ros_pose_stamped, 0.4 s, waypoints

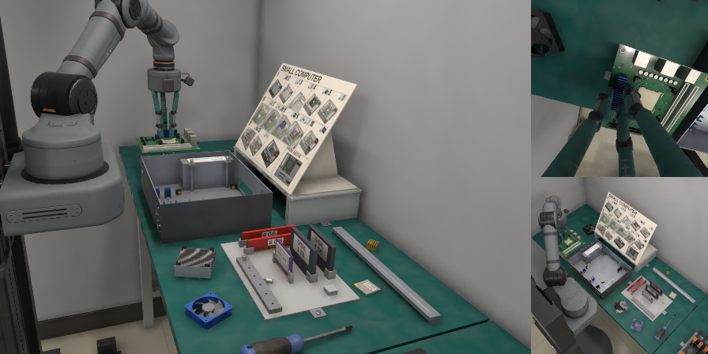R 337 513 113, 0 0 -100, 86 -50 0, 21. Base. Camera 102 -867 491, 37 86 -35, 93 -37 5
pose: {position: {x: 0.3368, y: 0.5126, z: 0.1134}, orientation: {x: -0.867, y: -0.499, z: -0.001, w: 0.001}}
gripper: {position: 0.0212}
base: {forward: 0.0000, left: 0.0000, turn_left: 0.000}

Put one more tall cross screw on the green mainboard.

pose: {position: {x: 0.3334, y: 0.5285, z: 0.0596}, orientation: {x: -0.866, y: -0.499, z: -0.003, w: 0.002}}
gripper: {position: 0.0002}
base: {forward: 0.0000, left: 0.0001, turn_left: 0.000}
